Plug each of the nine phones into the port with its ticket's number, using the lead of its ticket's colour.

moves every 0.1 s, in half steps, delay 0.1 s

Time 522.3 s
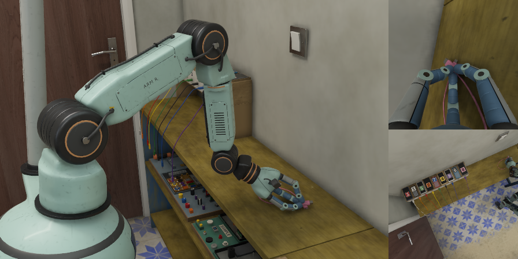C522 R566672525582556491444583506002t500493647i509504646m492504647e502551518

Rm508496496
Rt500502498i495498497m505498497
Rt500497499i500501499m500501499
Rt500494500i503503500m496503500
Rt500493500i504503500m496503500
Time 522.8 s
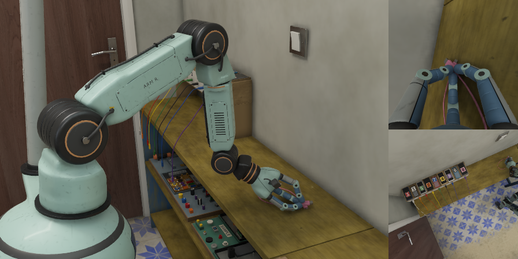C522 R567672525582556491444583506006t500490646i510505646m490505646e502551518

Rt500496501i504503501
Ri502501500
hold
Ri500500501
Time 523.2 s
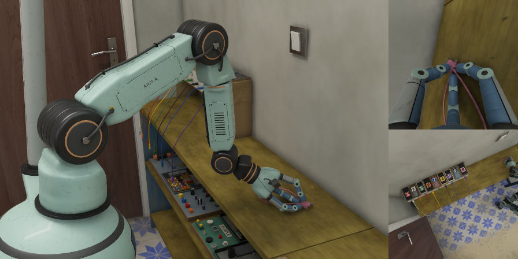C522 R567672525582556491444583506013t500486647i513507646m488507646e502551518

R498500500i500500501
hold
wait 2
R498502500
hold
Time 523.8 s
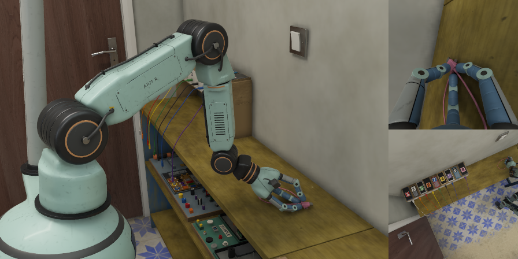C522 R566672525582556491445583506013t500486647i513507647m487507646e502551518

R498502500i500501500
R498502500
hold
Ri500502500
Rt500506500i495499500m504499501
R500502500
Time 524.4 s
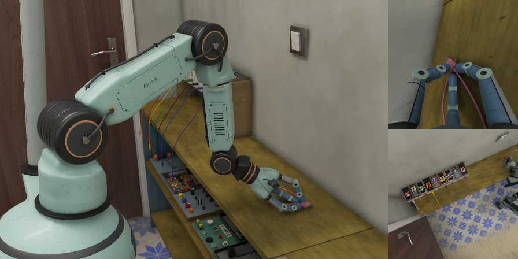C522 R566672525582556491445583506012t500486647i512506646m487506646e502551518

R500504500t500506499i496499500m505499500
Rt500501500i495498500m506498500
Ri500501500m506498500
Rt500504498i497499498m504499498
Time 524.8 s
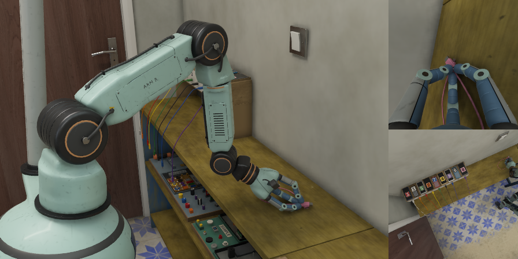C522 R566673525582556491445583506004t500490647i509504647m491504648e502552518

R502502500t500508497i491497496m508497495
Rt500509496i490496495m508496494
hold
hold
